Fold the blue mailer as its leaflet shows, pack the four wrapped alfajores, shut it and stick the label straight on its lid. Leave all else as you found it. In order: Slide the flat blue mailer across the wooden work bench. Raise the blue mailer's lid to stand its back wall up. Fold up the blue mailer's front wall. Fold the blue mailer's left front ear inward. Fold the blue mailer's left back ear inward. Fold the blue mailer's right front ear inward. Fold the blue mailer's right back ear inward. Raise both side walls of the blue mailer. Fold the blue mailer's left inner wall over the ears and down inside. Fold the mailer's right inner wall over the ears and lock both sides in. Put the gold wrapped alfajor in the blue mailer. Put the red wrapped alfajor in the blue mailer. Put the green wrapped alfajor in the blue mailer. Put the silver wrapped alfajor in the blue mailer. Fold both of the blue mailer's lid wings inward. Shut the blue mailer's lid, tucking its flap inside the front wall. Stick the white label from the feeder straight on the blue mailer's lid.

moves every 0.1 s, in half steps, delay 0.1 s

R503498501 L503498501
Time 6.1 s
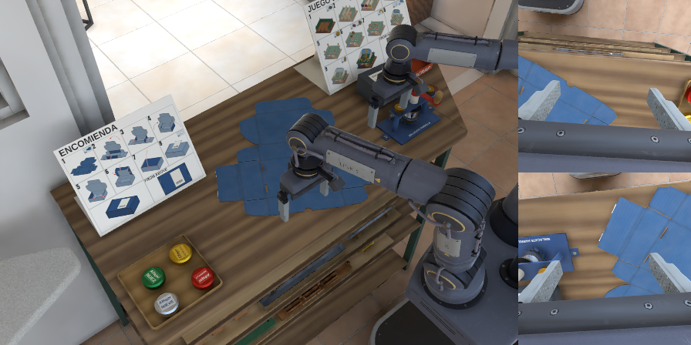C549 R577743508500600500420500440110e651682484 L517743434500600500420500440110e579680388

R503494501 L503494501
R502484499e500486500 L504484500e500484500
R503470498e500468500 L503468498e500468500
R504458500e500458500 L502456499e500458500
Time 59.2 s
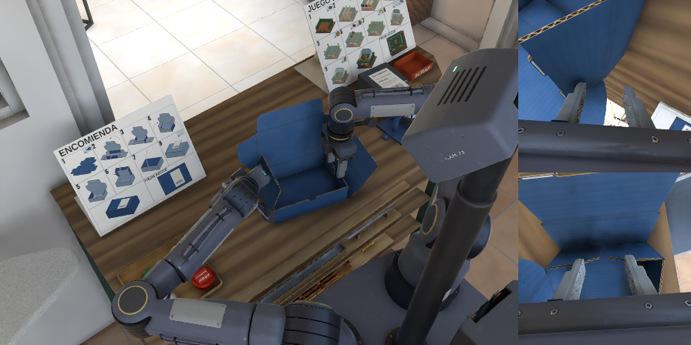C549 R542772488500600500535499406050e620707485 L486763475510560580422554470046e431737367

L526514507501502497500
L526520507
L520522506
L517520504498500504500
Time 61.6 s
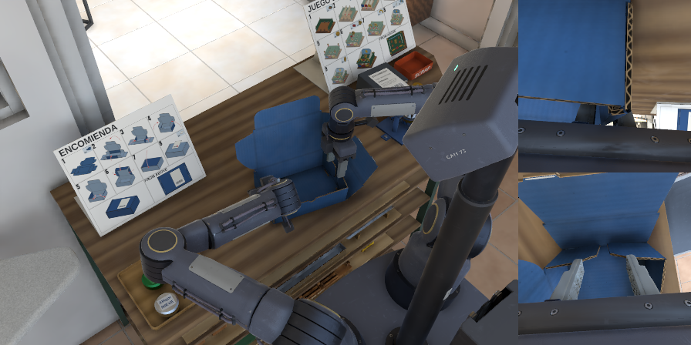C549 R542771488500600500535500406054e620706484 L491781477477570567406502465017e442728393

L496506498497500502493e499510503
L499506498497500502494e502508503
L499506498498500501494
L499506498498500501495
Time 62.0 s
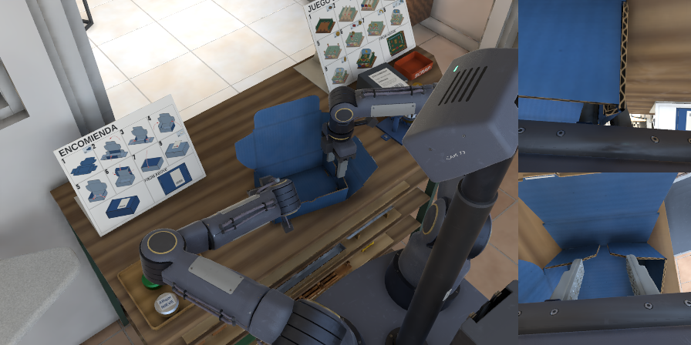C549 R542771488500600500535500406054e620706484 L490780477476571567406501465011e442729392

L502506499498500501495
hold
L502506499499500498500
hold
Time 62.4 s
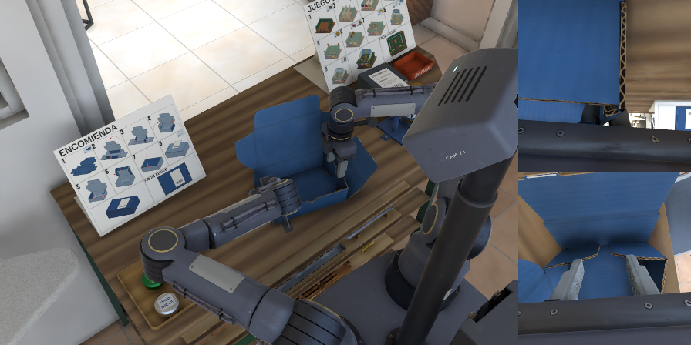C549 R542771488500600500535500406054e620706484 L490781477475570566406500465009e442728393

hold
L502514499
L502522499499500498510
L502524499499500498505
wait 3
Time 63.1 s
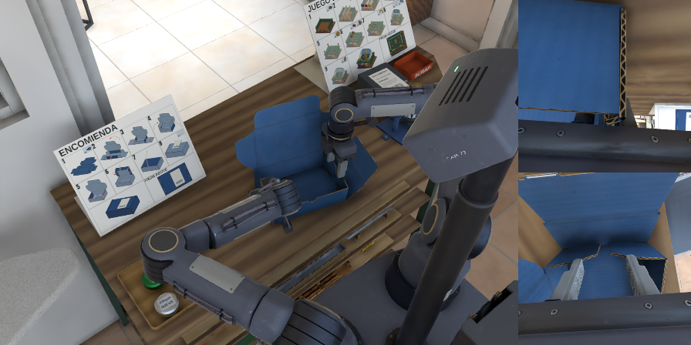C549 R542771488500600500535500406054e620707484 L490782476475572565406500465016e442729393

hold
L499510503506500501486
L499508503
L499506503
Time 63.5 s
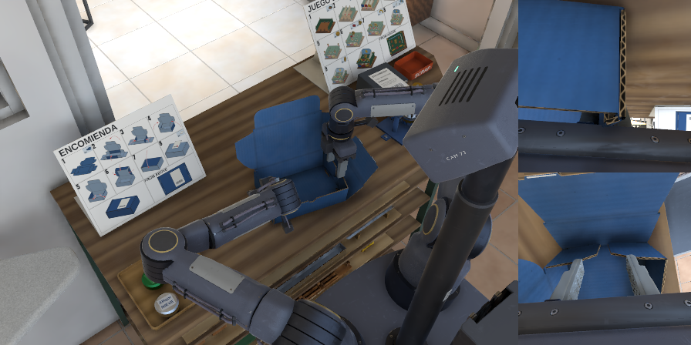C549 R542771488500600500535500406054e620707484 L490782476476573564406500465010e442729393

L499506503506500501500
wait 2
R502492499 L499500503506500501507
R501478497 L499496503
R504460491e503484493
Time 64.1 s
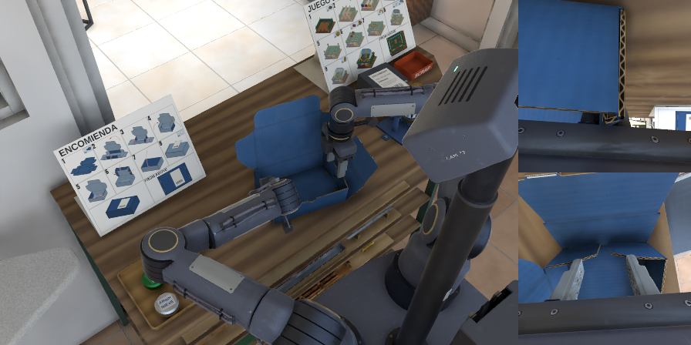C549 R542771488500600500535500406054e620706484 L490782476476573564406500465009e442729393

R508448486501502502490e510478489
R511450495502518511500e532476480
R517456508502536522480e554478469
R528460518502544527500e570486461 L502500499
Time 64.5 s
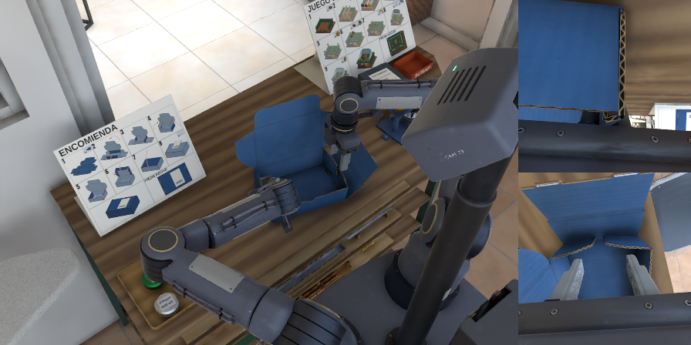C549 R543763486498600500533501406054e624701481 L490782477475571565406500465009e442729393

R538464523504546526475e578492454
R546478525504546526500e582500449
R553492528502546527490e583510444
R557500528502546527500e580514439
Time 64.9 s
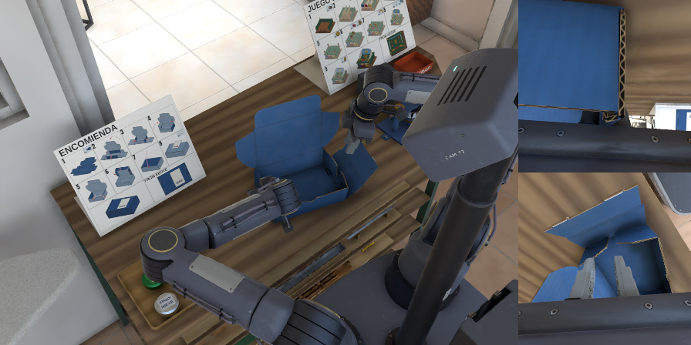C549 R551754492478597508495507400024e641699471 L490782477475571565406500465009e442728393

R557504528504546526493e576520436
R557504528504546526500e569524436
R555506527504546526495e561524436
R546516528504546526500e551528445
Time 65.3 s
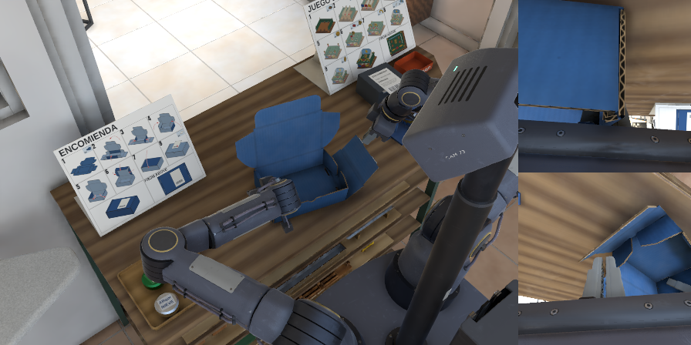C549 R564755499464591520460504409003e657703457 L490782477475571566406500465009e442729393

R530528526504544526500
R506542517504546526500
R481548507504546526500e504518502
R473542502504546526500e499532517
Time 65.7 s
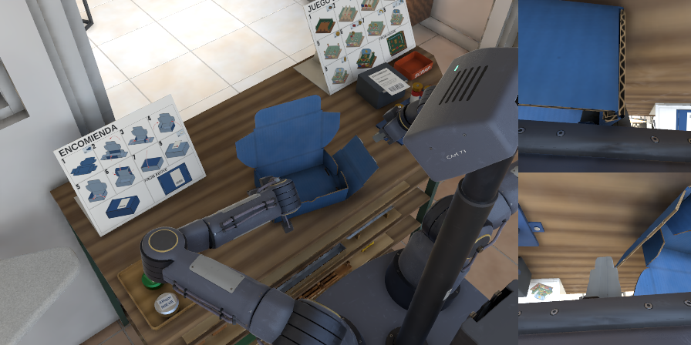C549 R570761504457582537431496428000e666708448 L490782477475572565406500465009e442728393

R477532500504546526500
R483522499504546526500
R490516499504542526500
R494506499503526517500
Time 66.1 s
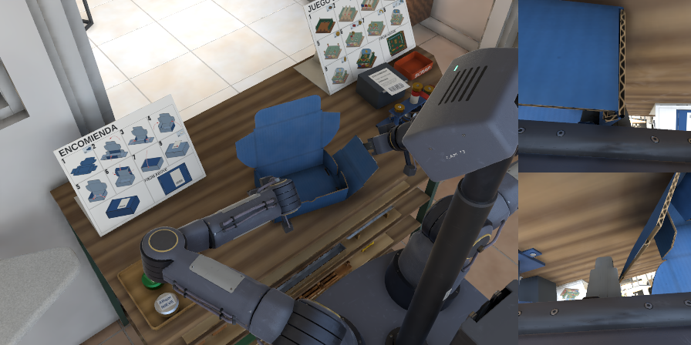C549 R565769505457573554412482455000e665718452 L490782477475572565406500465009e442728393

hold
R499498498500502500500
R500498500
R496494498500500500500
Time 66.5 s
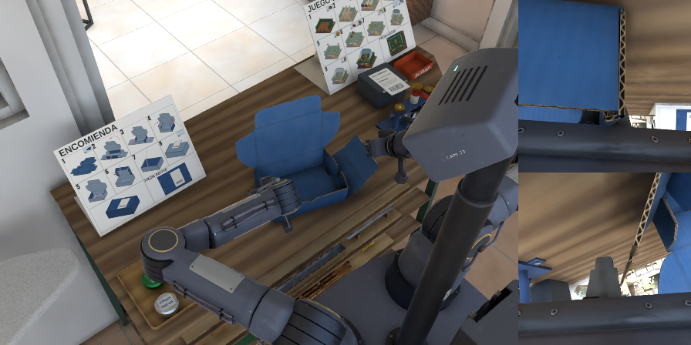C549 R564770505459569560409476465000e665724454 L490782477475572565406500465009e442728393

R480480491499500506500
R463464483496500512510
R455462481494500513508
R455468481494500513520
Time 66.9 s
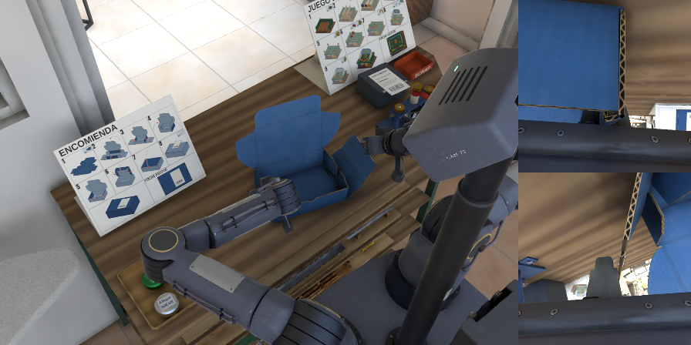C549 R560766504456568559411471466000e663723456 L490782477475572565406500465009e442729393

R452478480495500515500
R451490478494500518536
R454500479493500523500
R461510482491500527519
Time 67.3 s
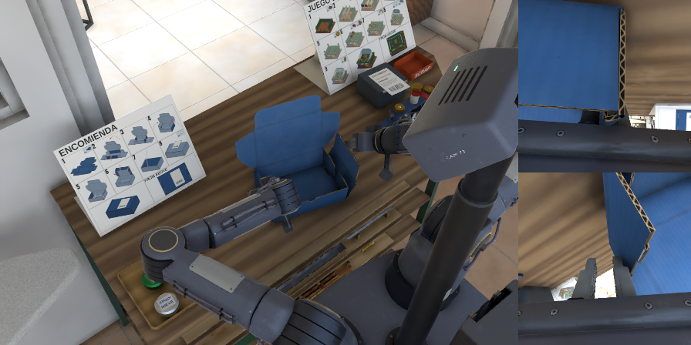C549 R550762500449565556414460468027e658726463 L490782477475572565406500465009e442728393

R462514484490500522500
R461518482495500515500
R464520484
R473520486499498503500
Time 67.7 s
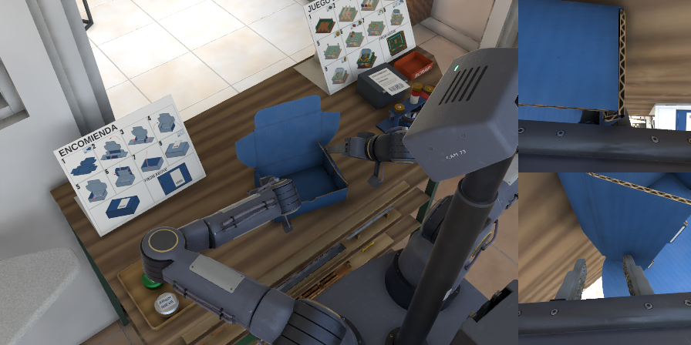C549 R542765497439559552422445471046e655738466 L490782477475572565406500465009e442728393

R478520488
R484520489500498496500
R489514493507500477500
R493510497516500457500
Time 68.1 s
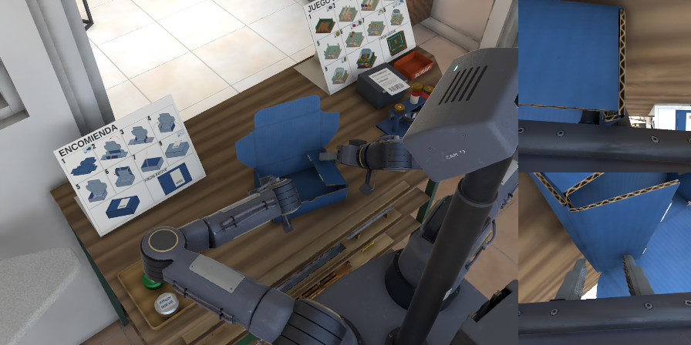C549 R537769494438559552422444470046e651744469 L490782477475572565407500464009e442728393

R493510497520500445500e404430574
R496516498522500441494
R501518497520500450500
R504518500515500460487
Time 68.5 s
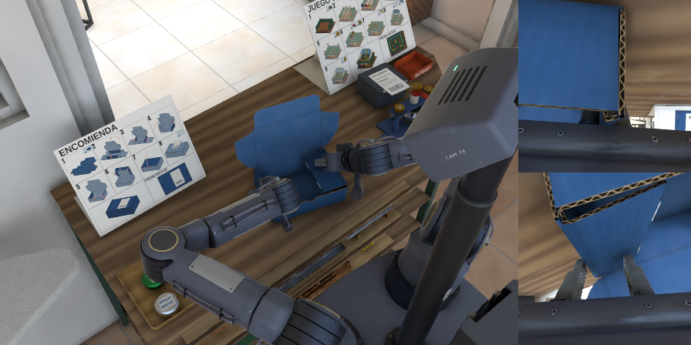C549 R535771494458569560410475466046e632730483 L490782476475572565407500464009e442728393

R508520502507500477500
R507524500500500493492
R506530499
R503534498498500501497
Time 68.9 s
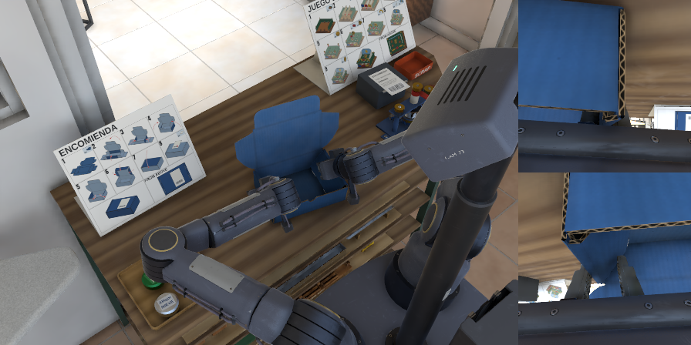C549 R537776495475571566406500465030e622726487 L490782476475573564407500464009e442728393

R503530498
R502524499498500501490
R504510500498500501491
R507504500498500501490
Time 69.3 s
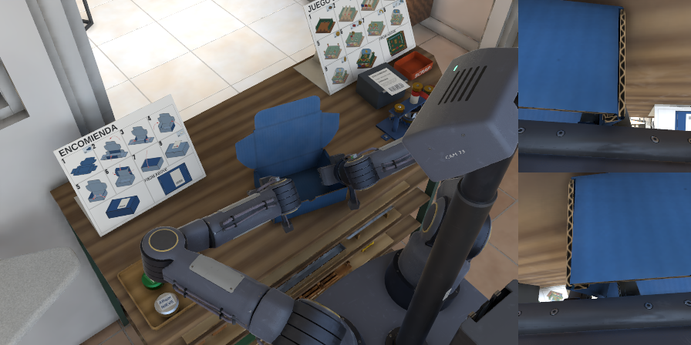C549 R537781495475570566406500465024e623729487 L490782476475572565407500464009e442729393

R511506503499500498500
R511506503499500498490
R511506503498500497490
R508508502500500496490
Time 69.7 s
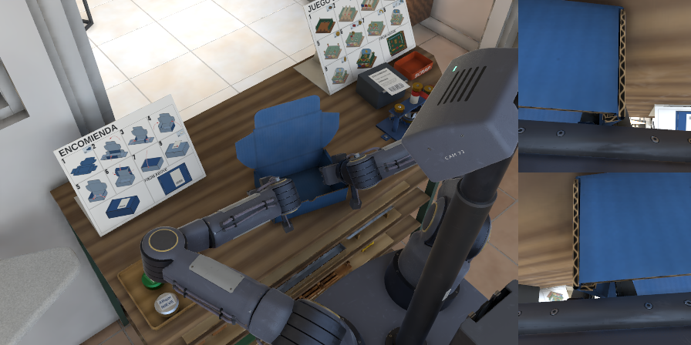C549 R538781495473570566407498464019e625729486 L490782477475572565407500464009e442729393

R506508501500500496491
R504508500500502496493
R503508501500500496494
R502508499501500497495
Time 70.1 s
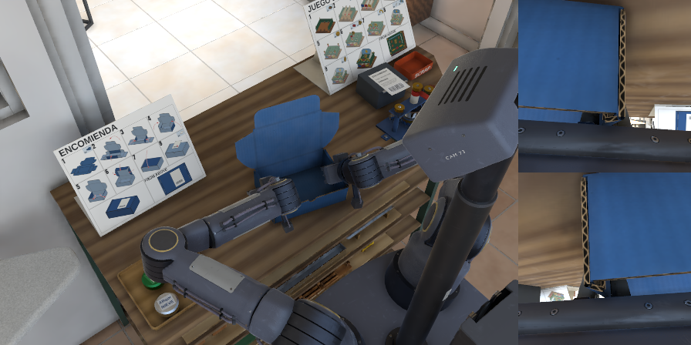C549 R539781495474570566407499465010e626729486 L490782477475572565407500464009e442729393

R500508500499500498495e498510501
Re500510500
hold
L500498500506502501490
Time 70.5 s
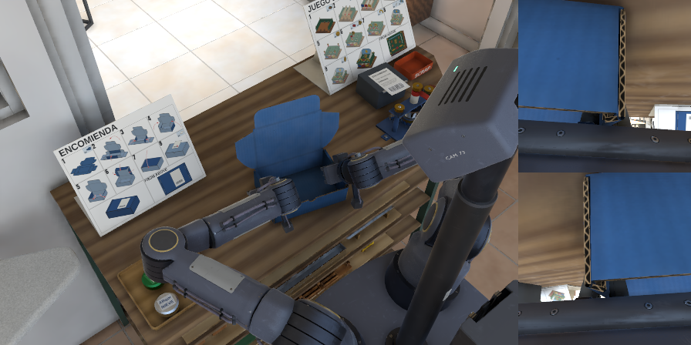C549 R539781495475570566407500464009e626729486 L490782477475572565407500464009e442729393

R498516501 L499502503
R498522504498500501510 L499506506503500501510
R498524504498500501505 L499508506503500501504
hold
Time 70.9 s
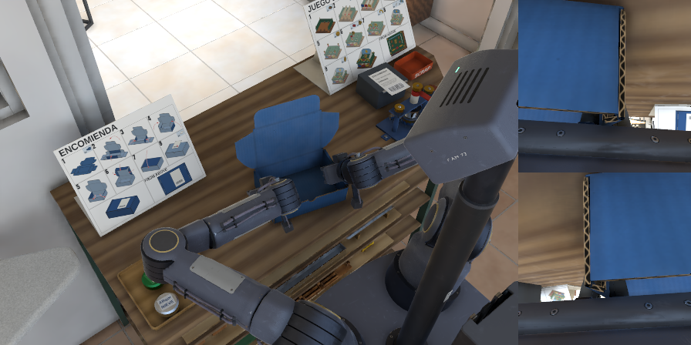C549 R539781495475570567407500465009e625729486 L490782477475572565407500464009e442729393

hold
hold
hold
R498512508504500502486 L496508505504500502487
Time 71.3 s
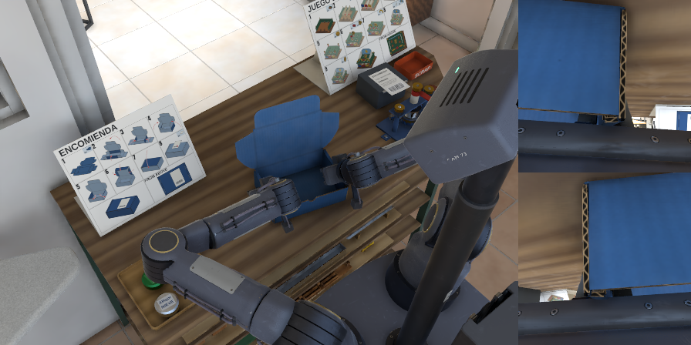C549 R539782495475572564407500464014e625729486 L490782477476572565406501465013e442729393

R498508508 L496506505
R495506508507500503504 L499506506503500501504
hold
R497508507 L499508503
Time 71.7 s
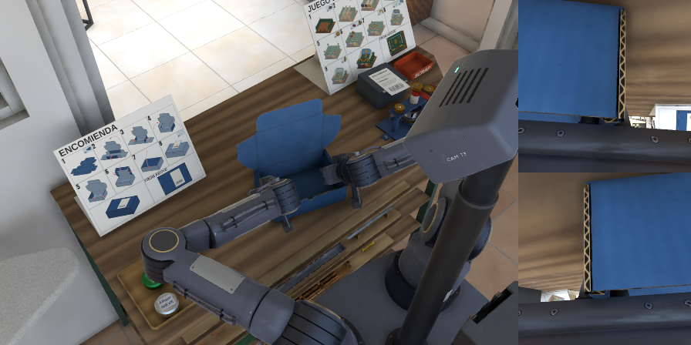C549 R539782495476573564406501465009e625729486 L490782477475572565407500465009e442729393

hold
hold
hold
R499508506504500502500
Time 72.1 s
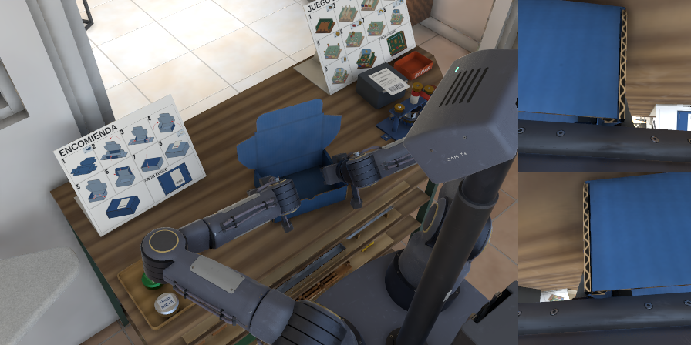C549 R539782495475572565407500464013e625729486 L490782477476572565406501465013e442729393

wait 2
R499500506506500501487 L498498501503500501487
R500492507 L497492502
R496492512 L494492509
R493496516 L494494513
